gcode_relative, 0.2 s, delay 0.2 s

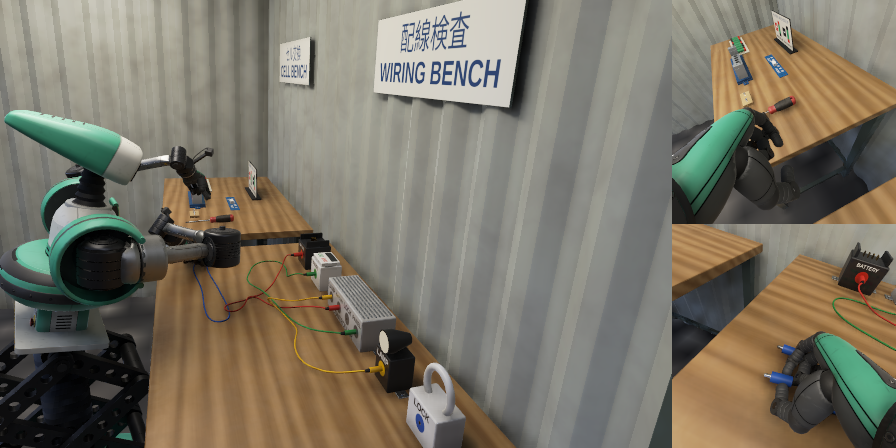R 401 237 -4, 9 41 -91, 98 -20 0, 3, tips 18 33 106, 18 59 108, 6 43 74, -10 40 66, -21 39 59. L 512 406 173, 40 -15 -90, -34 -94 0, 15, tips 17 -26 107, 17 -68 108, 6 -44 74, -10 -40 66, -21 -39 59. Base. Camera -32 -1244 625, 54 79 -30, 84 -55 5

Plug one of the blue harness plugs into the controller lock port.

T1 G91 G1 X0.0 Y0.0 Z0.0 A0.0 B0.0 C0.0 S0.0
T1 M100 (index) 0.3 -0.8 0.9
T1 M100 (middle) 0.0 0.1 -2.4
T1 M100 (ring) 0.0 0.0 -2.3
T1 M100 (little) 0.1 1.0 -0.6
T2 G91 G1 X0.0 Y0.0 Z0.0 A0.0 B0.0 C0.0 S15.3
